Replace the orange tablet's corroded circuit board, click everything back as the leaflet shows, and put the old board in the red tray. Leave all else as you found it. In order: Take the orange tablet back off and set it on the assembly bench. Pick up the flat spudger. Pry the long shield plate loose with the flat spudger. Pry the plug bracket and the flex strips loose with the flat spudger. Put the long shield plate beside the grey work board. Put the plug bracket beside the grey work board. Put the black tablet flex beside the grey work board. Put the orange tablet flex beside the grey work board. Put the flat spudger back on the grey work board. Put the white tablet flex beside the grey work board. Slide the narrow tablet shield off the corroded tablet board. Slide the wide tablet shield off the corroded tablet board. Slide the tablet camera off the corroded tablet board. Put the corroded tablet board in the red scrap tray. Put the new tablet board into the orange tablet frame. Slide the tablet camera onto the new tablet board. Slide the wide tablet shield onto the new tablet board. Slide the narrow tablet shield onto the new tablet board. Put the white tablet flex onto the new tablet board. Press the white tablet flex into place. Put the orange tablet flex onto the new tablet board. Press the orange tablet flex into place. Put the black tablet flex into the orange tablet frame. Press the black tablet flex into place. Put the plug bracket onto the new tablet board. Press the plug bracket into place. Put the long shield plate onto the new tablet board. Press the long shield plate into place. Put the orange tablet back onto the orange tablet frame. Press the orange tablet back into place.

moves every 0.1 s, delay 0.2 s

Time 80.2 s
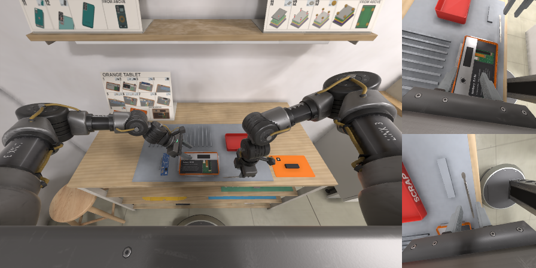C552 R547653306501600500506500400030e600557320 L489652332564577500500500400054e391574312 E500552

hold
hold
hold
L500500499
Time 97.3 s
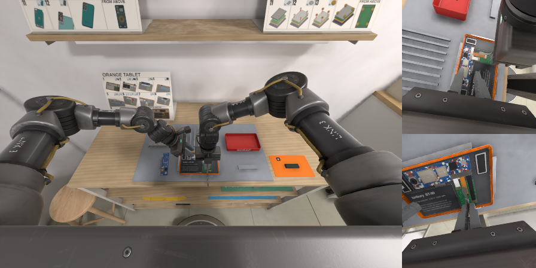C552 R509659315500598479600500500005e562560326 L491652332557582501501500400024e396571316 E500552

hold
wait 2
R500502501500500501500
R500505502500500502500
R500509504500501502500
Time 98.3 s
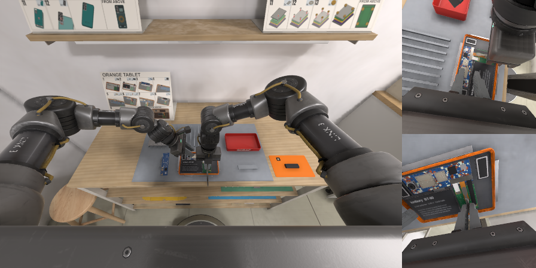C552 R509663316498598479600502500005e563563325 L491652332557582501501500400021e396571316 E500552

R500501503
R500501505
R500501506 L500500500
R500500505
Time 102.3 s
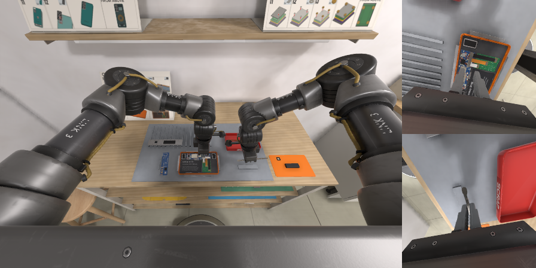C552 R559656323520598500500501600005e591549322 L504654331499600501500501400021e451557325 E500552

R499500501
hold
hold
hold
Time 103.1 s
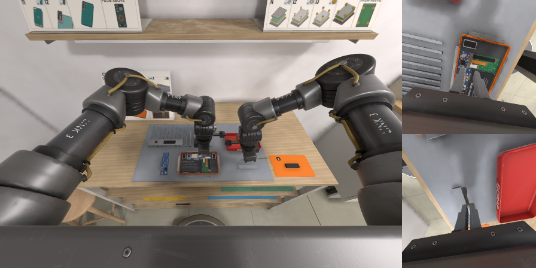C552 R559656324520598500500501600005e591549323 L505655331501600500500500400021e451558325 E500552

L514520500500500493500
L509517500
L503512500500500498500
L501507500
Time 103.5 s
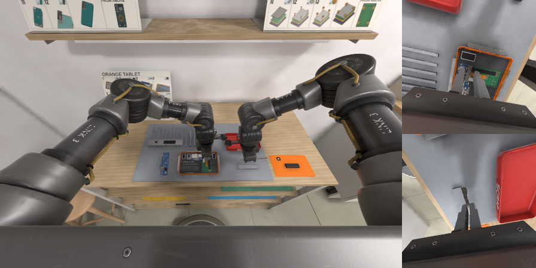C552 R559656324520598499500501600005e591549322 L511662331510599500500500400021e451564325 E500552

hold
L500501500500500500497
hold
hold
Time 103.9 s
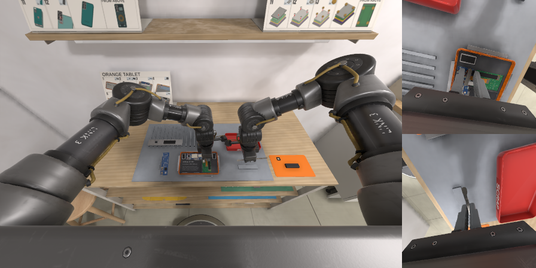C552 R559656324520598500500501600005e591549323 L512665331511599500501500400021e450567324 E500552

L499501501501500500497
hold
L499501501500500500497
hold
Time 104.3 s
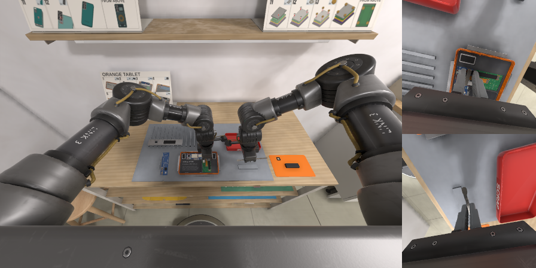C552 R559656324520598500500501600005e591549323 L512665331511599500501500400016e451567324 E500552

L500501500500500500497
hold
L500501500501500500497
hold
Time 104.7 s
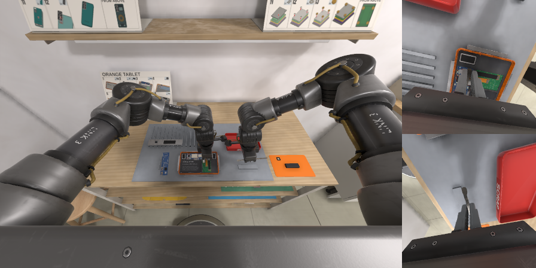C552 R559656324520598500500501600005e591549323 L512665331511599500501500400010e450567324 E500552

hold
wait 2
L500499500
L500497500
L500495500
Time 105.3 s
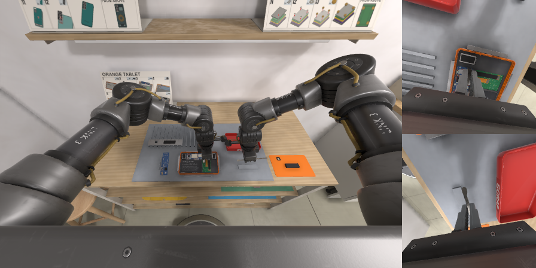C552 R559656324520598500500501600005e591549323 L512665331511599501501500400009e450567324 E500552

L499495499
hold
L500499500
hold
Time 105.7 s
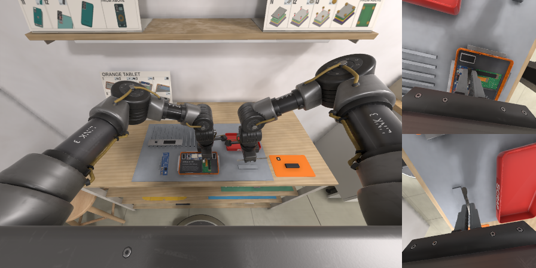C552 R559656324520598499500501600005e591549323 L511663331511599501501501400008e450566325 E500552

hold
hold
L498497503
L496493507
L492490516
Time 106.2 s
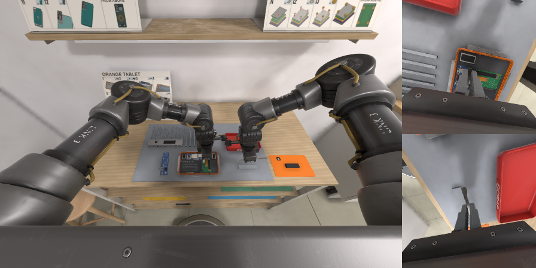C552 R559656324520598499500501600005e591549323 L511663331511599501501501400008e450566324 E500552

R498500500 L489490525
R492501499500500499500 L483493536
R482501499500500498500 L480498543
R467502499500500497500 L477501547
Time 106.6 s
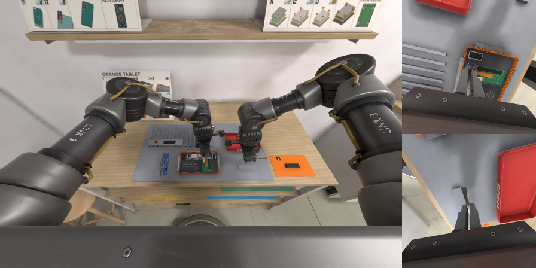C552 R559656324520598500500501600005e591549323 L509661335511599501501501400008e448563325 E500552

R455502500500500497500 L477503547
R449503499501500496500 L481506540
R450504498501500496500 L486509530
R457506498 L493510518
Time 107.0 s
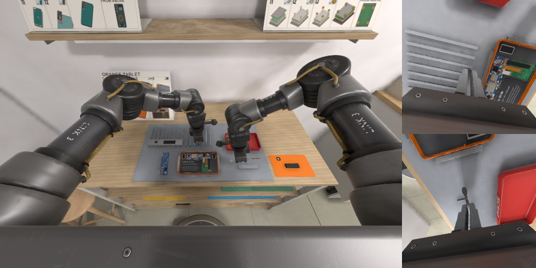C552 R547657323523597499500501600005e578551325 L501660355511599500501500400008e446562325 E500552

R466507499500500499500 L497509508
R478507500 L500507502
R487505500 L500504500
R495503500
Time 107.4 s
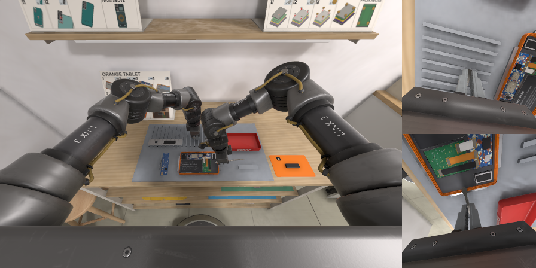C552 R531659323527596500500500600005e559555326 L497664363512599500501500400008e450565325 E500552

hold
L500500500
hold
hold
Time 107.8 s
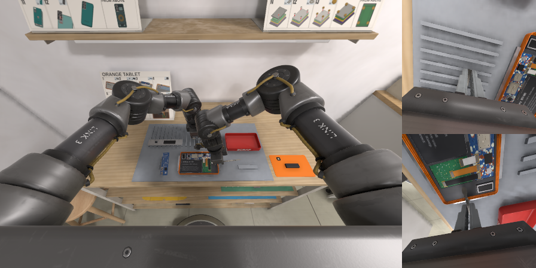C552 R527660323527596500500500600005e556556325 L497665363511599501501500400008e450566325 E500552

hold
hold
hold
R501500500
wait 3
R498502499 L500500500500500500509
R496504499 L500499500
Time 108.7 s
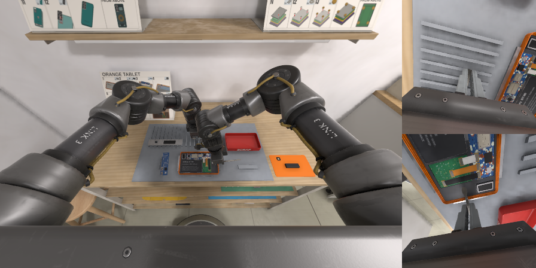C552 R527660323527596500500500600005e556556325 L497665363511599501501500400008e450566325 E500552

R496505500 L500496500
R497505500 L500490500
R497503500 L500482500
R497501500 L500477499
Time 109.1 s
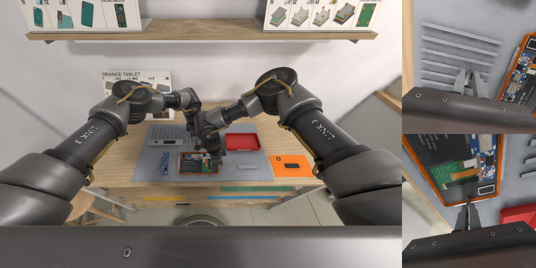C552 R526662323527596500500500600005e555558325 L497664363511599501501500400017e450566325 E500552

R496500500 L500480499
R496500500501499499500 L500485500
R497500500507498500500
R499499500513496500500
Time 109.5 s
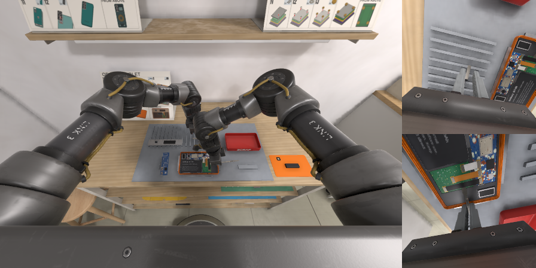C552 R525663323527596500500500600005e553558325 L497656363511599501501501400017e448560326 E500552

R500499500516495500500
R500499500516495500500
R500499500511497500500
R500499500504499500500
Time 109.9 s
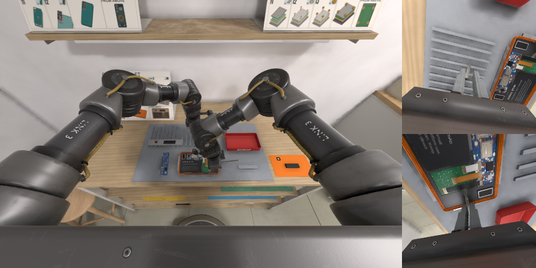C552 R524662323527595517494484598005e550558324 L497655363511599501501500400017e447559326 E500552

R501500500494502499500 L500499500
R501501500486504500500
R501501500482505500500
R500500500482505500500e510497501
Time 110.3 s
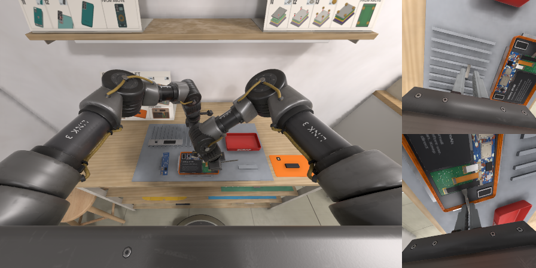C552 R524662323528594519494482598005e548558324 L497655363511599501501500400017e448559326 E500552

R501500499488504500500
R502499499
R504500498
R504498500
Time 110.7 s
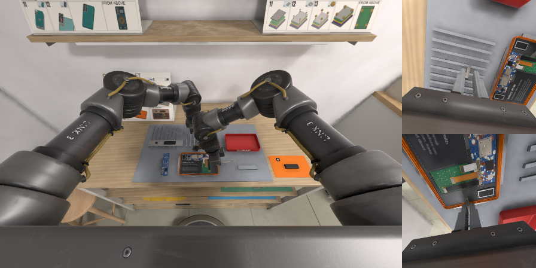C552 R525664323528596498500502600005e552559325 L497657363511599501501500400017e448560325 E500552

R506495500501499501500 L500500500
R509492500 L500500499
R518489500501500501500 L502500495500496500500
R528487501501500502500 L504500488500490500500
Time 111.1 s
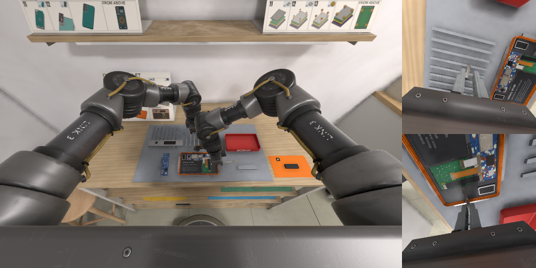C552 R527663323527596499499502600005e554559325 L497656363511599501501500400017e448560325 E500552

R541489501501500503500 L507501478500480500500
R550493501500500503500 L511501470500473500500
R554496500500500502500 L513501464500468500500
R551497501500500502500 L513501463500466500500
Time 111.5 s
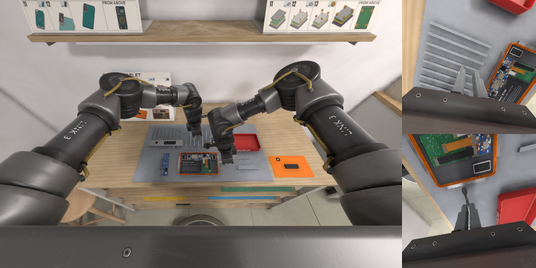C552 R539659323524597500499500600005e567554326 L499657357511599503519501402017e445561326 E500552

R539497501500500502500 L513501462500465499500
R527498500 L512502461499465499500
R513499500 L512501461499465499500e512505499
L512502461499464500500e519498499
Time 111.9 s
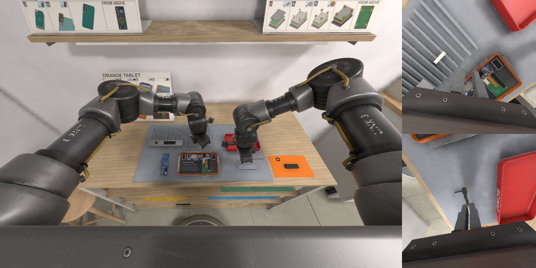C552 R557657323521598500499500600005e587551324 L503657343509599508561501421017e442566325 E500552

L513501461500464500500e524491499
L513501461500465500500e529492497
L512501462500466500500e530492496
L511501465499468500500e531490495
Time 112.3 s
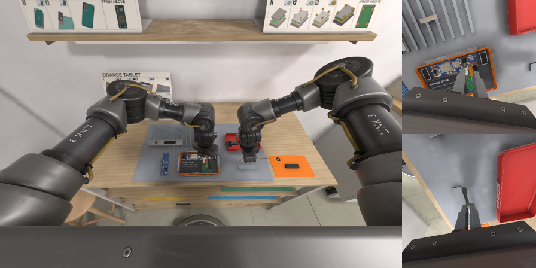C552 R559656323521598500499500600005e591550322 L509657327505599511591500458017e449565325 E500552

L507501473499475500500e523491496
L505501482499483500500
L502500491500491500500
hold
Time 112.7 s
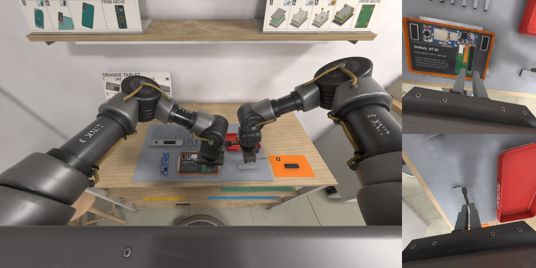C552 R559657323521598500499500600005e591550323 L512657315500599511600500496017e459562323 E500552

hold
L501500500
hold
L500502500
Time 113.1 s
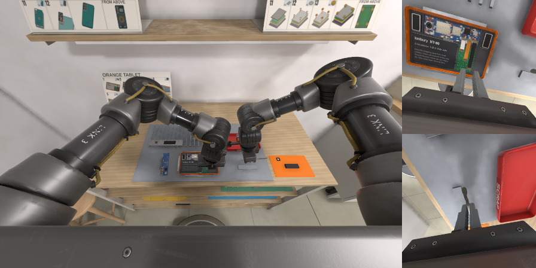C552 R559657323521598500499500600005e591550323 L512657314500599512600500501017e461562323 E500552

L499506501
L499512501
L500516502
L500517501
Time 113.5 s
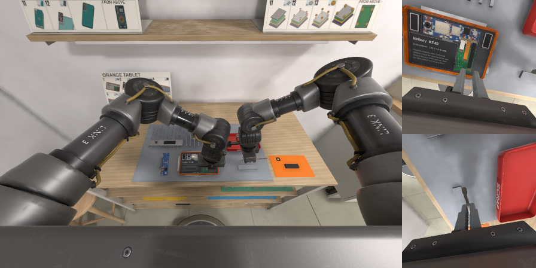C552 R559657323521598500499500600005e591550323 L513659314500599512600500501017e461563323 E500552

L500514501500501500500
L500510500
L500506500
L500503500
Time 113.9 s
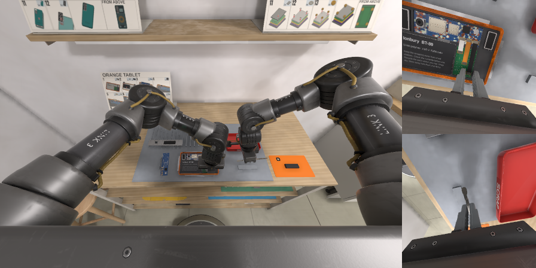C552 R559657323521598500499500600005e591550323 L513665314500599511600500500017e462567322 E500552

hold
L500502500500500500497
hold
hold
L499502500500500500497
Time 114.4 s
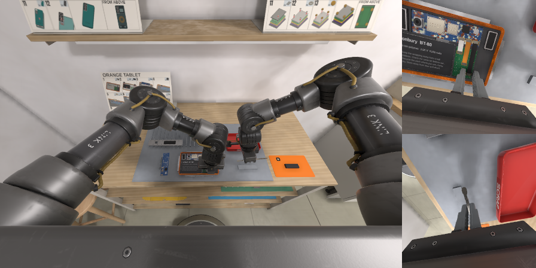C552 R559657324521598500499500600005e591550323 L513666315500599511600500500017e462568322 E500552

R500500500
L498502500500500501497
hold
hold
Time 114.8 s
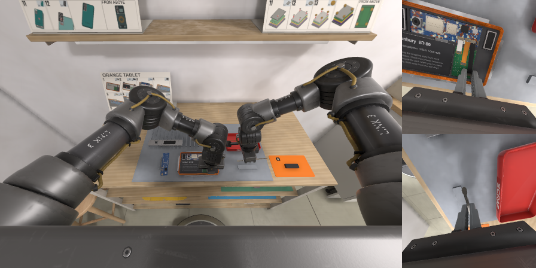C552 R559657324521598500499500600005e591550323 L513666315501599511600499500012e461569322 E500552

hold
hold
L499500500
L499498500
L500496500
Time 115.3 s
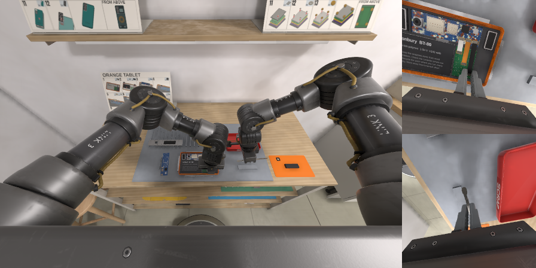C552 R559657323521598500499500600005e591550323 L513666315500599512600500500010e462568322 E500552

L501494500
hold
L500498499
hold
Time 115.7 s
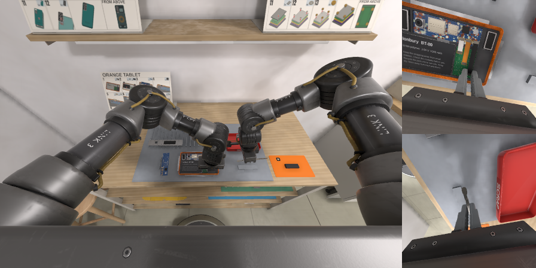C552 R559657323521598500499500600005e591550323 L513665314500599511600500500010e462567322 E500552

hold
hold
L497497503
L494494508
L487490516
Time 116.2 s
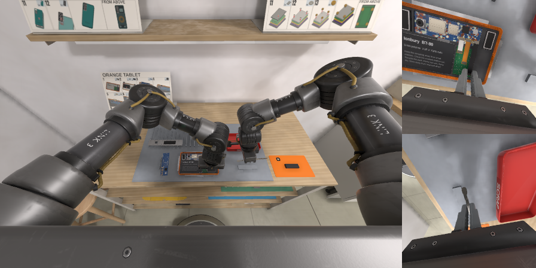C552 R559657323521598500499500600005e591550323 L513664314500599511600500500010e462567322 E500552

L480489523
L472491532
L467496537
L464500542
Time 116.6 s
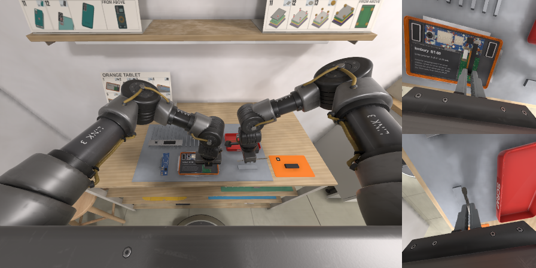C552 R559657323521598500499500600005e591550323 L508661320500599512600500500010e456564324 E500552

L463501544
L462502544500499500500
L463503542e472495501
L468505536
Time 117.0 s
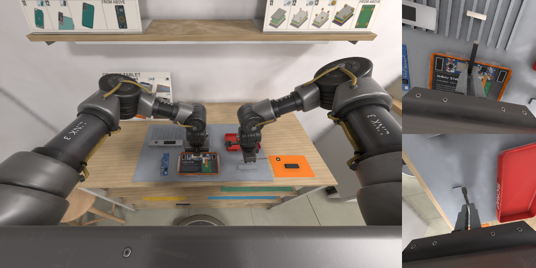C552 R559657323521598500499500600005e591550323 L497660334500599511600501500010e443562326 E500552

L475507529
L485510518
L493510509
L498508502
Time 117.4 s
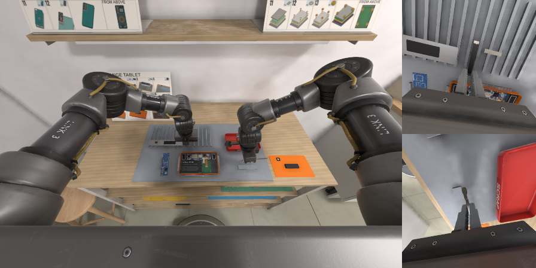C552 R559657323521598500499500600005e591550323 L482662350500599511600500501010e434561326 E500552

L500504500
hold
L500500500
hold
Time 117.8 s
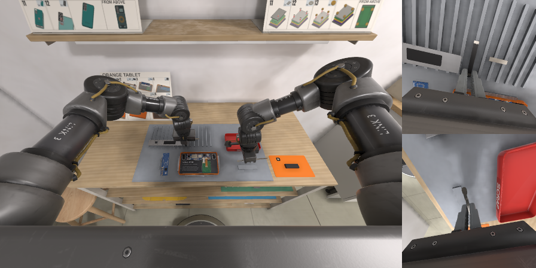C552 R559657323521598500499500600005e591550323 L480665353500599511600500501010e433563326 E500552

hold
R491500500 L500500500500500500507
R480501501500500499500e477500506 L500499500
R463502502500500498500e458502508 L500496500
R451503504500500497500 L499491500
R443504503500500496500 L497484498
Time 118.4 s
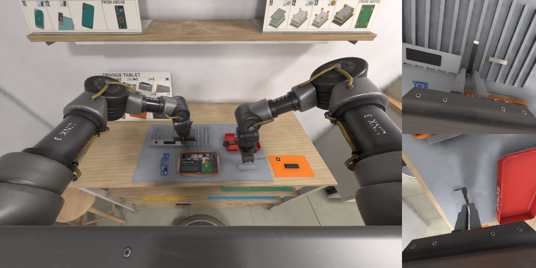C552 R556657324521598500499500600005e587551324 L480666353499599511600500501017e433564326 E500552

R444502504501500496500 L494476497
R452505502 L485479491
R462507501500500499500 L476484486
R475507501500500499500 L465491481
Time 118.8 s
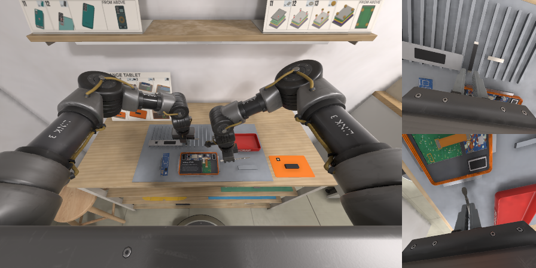C552 R536659325526596500499500600005e565554326 L479660352500599511600500501017e431559326 E500552

R485506500 L461495479
R494503500 L466499481
R498501500 L478499487
L490499494
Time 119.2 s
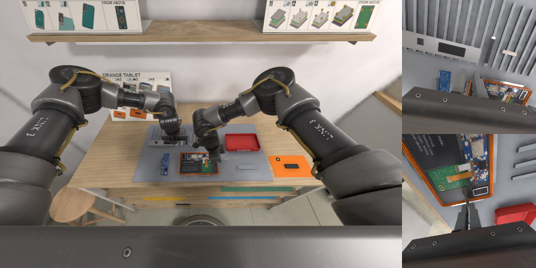C552 R525661326528596500500500600005e552558325 L469655347500599512600500501017e417555324 E500552

hold
hold
hold
hold
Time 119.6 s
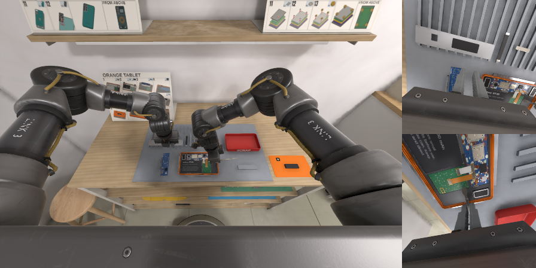C552 R524662326528596500500500600005e552558325 L461655343500599511600500501017e410555323 E500552

R498502500
R496505500
R496506500
R497505500
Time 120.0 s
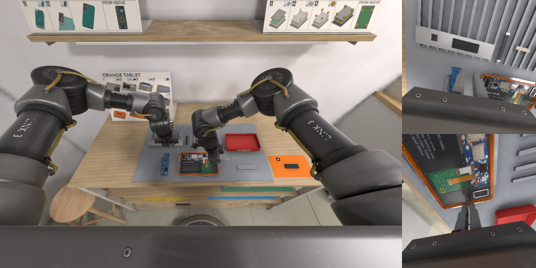C552 R524662326528596500500500600005e552558325 L461655343500599511600500501017e411555323 E500552

R498503500
R497501499500500501500
R496500499
R497500500501500500500
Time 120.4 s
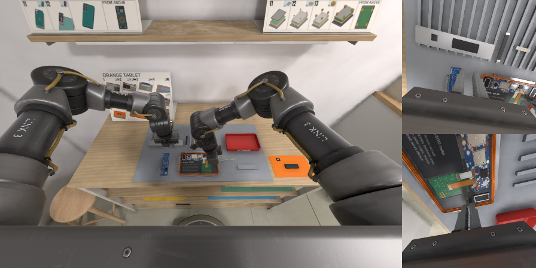C552 R522664326528596500500500600005e550560324 L461655343500599511600500501017e411555323 E500552

R497500500506498500500
R498499500513496500500
R499499500517495500500
R499498500516495500500 L500500499
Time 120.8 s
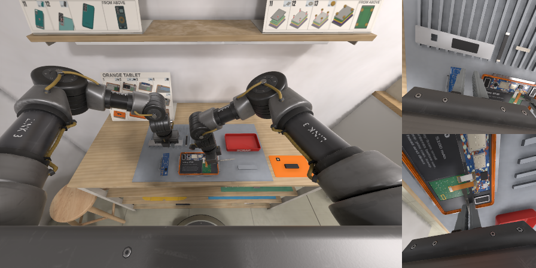C552 R521664326528596501499499600005e549560324 L461655343500599511600500501017e411555323 E500552

R500499500510497500500
R500500500503499500500
R501501500494502500500
R501500500487504500500
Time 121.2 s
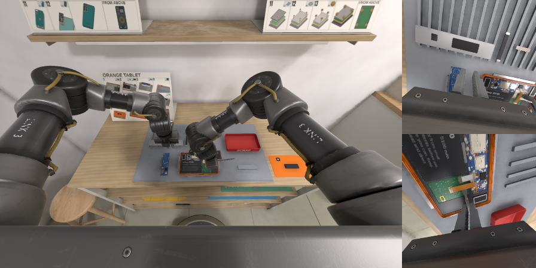C552 R521663326527593523493478597005e545559323 L461655343500599511600500501017e411555323 E500552

R501500499482505500500
R501500499482505500500
R502500500488503500500
R502499500
